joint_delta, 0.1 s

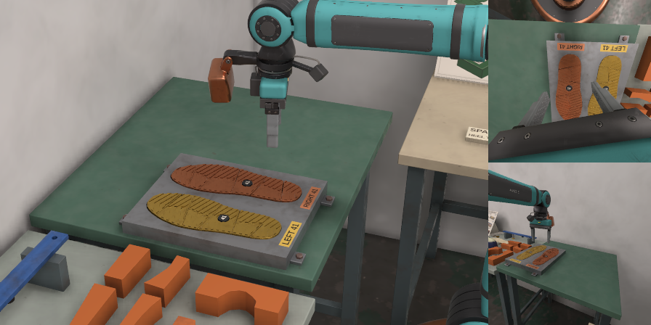R joints -8 -15 108 1 87 -14, 500 64 167, 0 1 -100, -37 93 1, 80. Camera -86 1304 930, 40 -76 -52, -89 -46 -1

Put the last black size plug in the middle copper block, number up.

R498487508495506503500
